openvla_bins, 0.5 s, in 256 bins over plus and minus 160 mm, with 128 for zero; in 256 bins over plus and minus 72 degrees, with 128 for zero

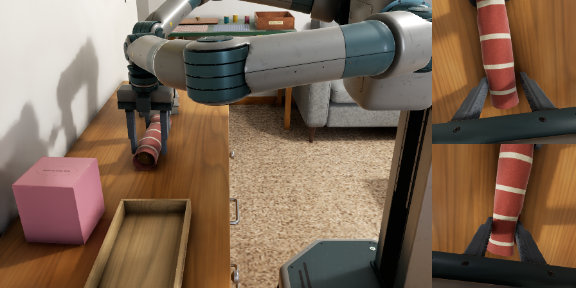R -168 -52 1216, 5 93 36, -100 3 6, 44. L -171 12 1076, -2 88 48, 100 3 -2, 65. Base. Camera 499, -2 -91 -42

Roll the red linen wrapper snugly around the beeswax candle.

126 129 128 127 141 99 69 127 129 133 129 115 155 130 128 128 128
